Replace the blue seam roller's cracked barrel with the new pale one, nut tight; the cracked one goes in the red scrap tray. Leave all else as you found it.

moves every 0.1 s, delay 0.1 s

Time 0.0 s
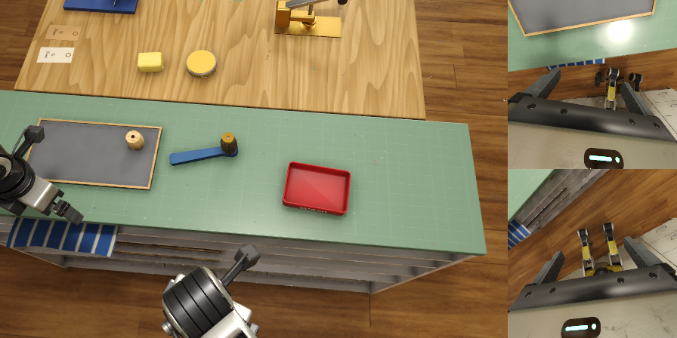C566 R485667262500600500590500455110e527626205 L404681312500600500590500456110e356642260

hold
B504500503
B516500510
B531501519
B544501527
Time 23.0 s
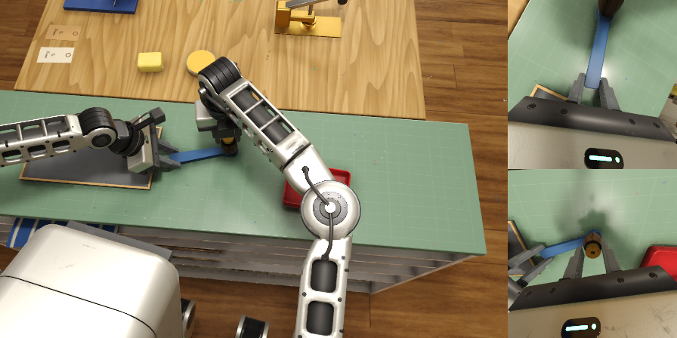C566 R486694355500600500600500500033e529642297 L456708349551585510519500402027e366641312

R500500500500555500500
R500500500500555500500
R500500500500555500500e498493499
R500500500500555500500
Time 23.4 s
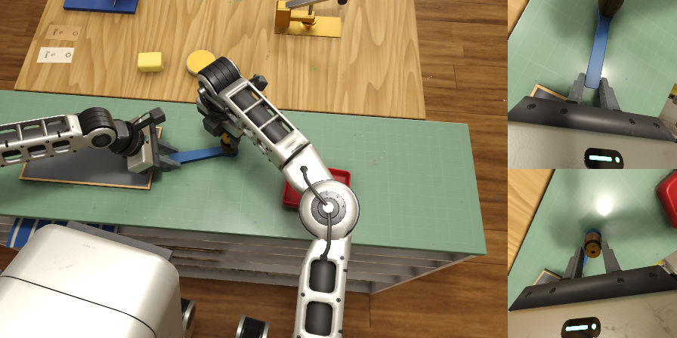C566 R486694355500600500567500426033e529641296 L456708349551585510519500402027e366641312

R500499500500555500500
R500500500500555500500
R500500500501555500500
R500500500501555500500
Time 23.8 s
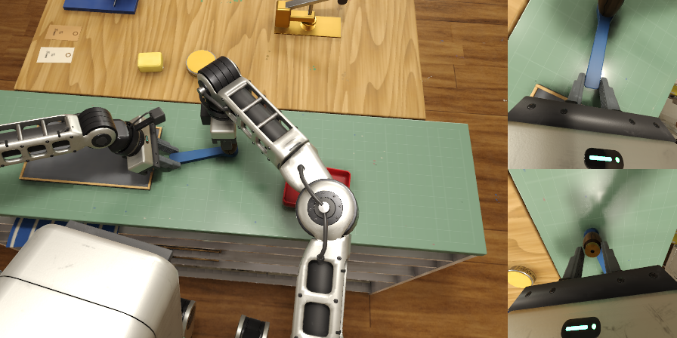C566 R486694355500600500479500402033e528638296 L456708349551585510519500402027e366641312

R501500500500555500500
R500500500500555500500
R500500500500555500500e497493498
R500500500500554500500
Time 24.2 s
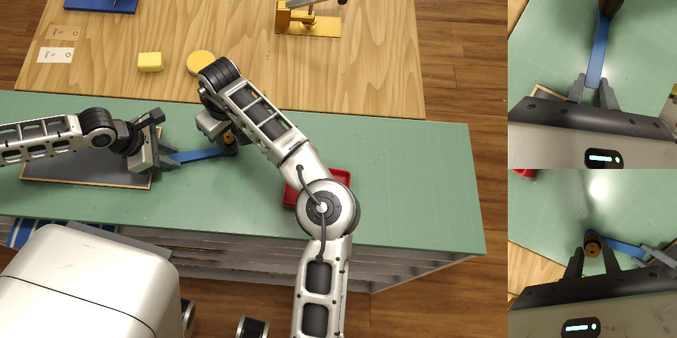C566 R486694355500600500419500441033e528637295 L456708349551585510519500402027e366641312

R500500500500554500500
R499500500500555500500
R500500500500555500500
R500500500500555500500
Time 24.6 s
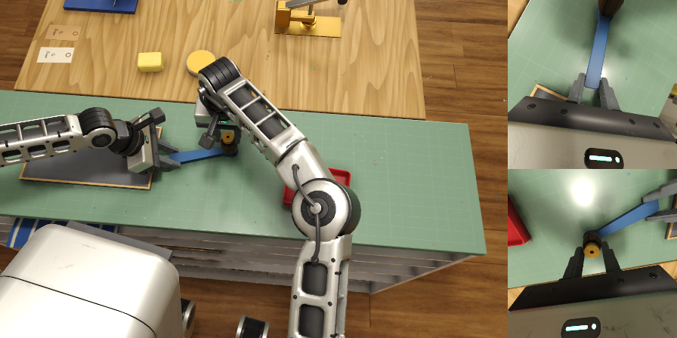C566 R486694355500600500402500520033e526635295 L456708349551585510519500402027e366641312

R500500499500555500500
R500499500500555500500
R500500500500555500500e495491497
R500500500500555500500
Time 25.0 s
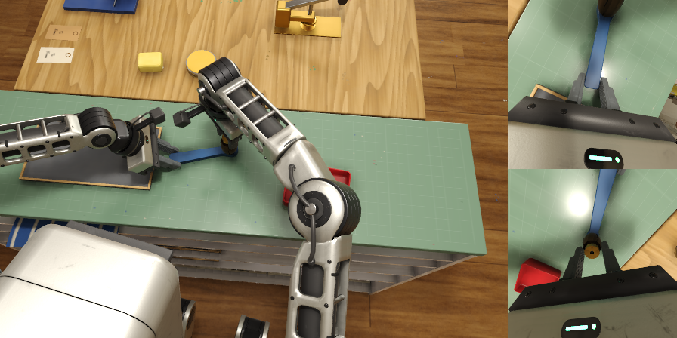C566 R486694354500600500449500586033e525632294 L456708349551585510519500402027e366641312

R500500500500555500500
R500500500500551500500
R500500500500531500500
R500500500500511500500
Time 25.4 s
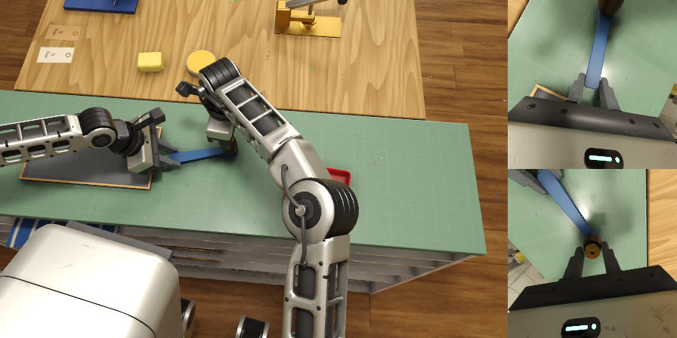C566 R486694355500600500528500596033e523629293 L456708349551585510519500402027e366641312

hold
R500500500500500500467
hold
hold
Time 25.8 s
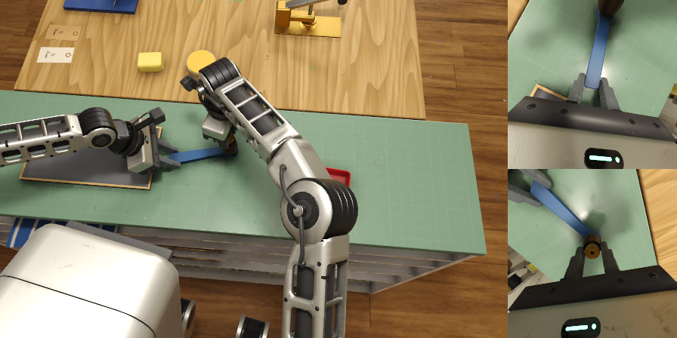C566 R486694355500600500538500593023e523629293 L456708349551585510519500402027e366641312

hold
R500500500500496500500
R500500500500476500500
R500500500500456500500
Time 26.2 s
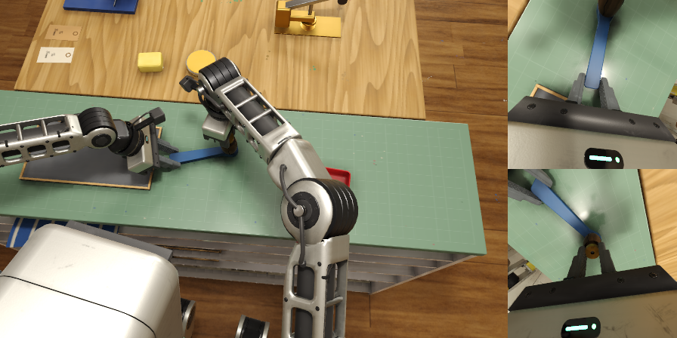C566 R486694355500600500523500597023e523629293 L456708349551585510519500402027e366641312

R500500500500447500500
R500500500500445500500
R500500500500445500500
R500500500500445500500
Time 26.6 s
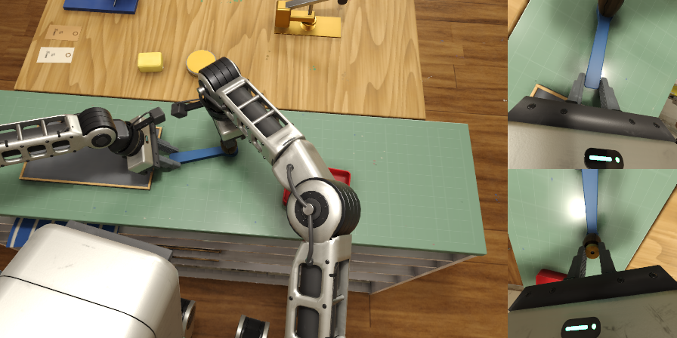C566 R486694354500600500453500588023e525632294 L456708349551585510519500402027e366641312

R500500500500445500500
R500500500500445500500
R500500500500445500500
R500500500500445500500
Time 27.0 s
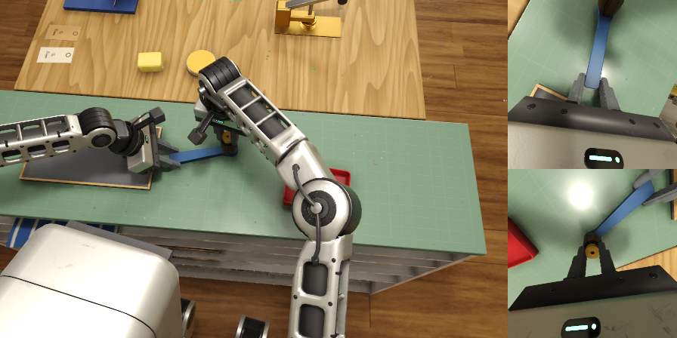C566 R486694354500600500403500524023e527634295 L456708349551585510520500402027e366641312

R500500500500445500500e501502500
R499500500500445500500
R499500500500445500500
R499500500500445500500
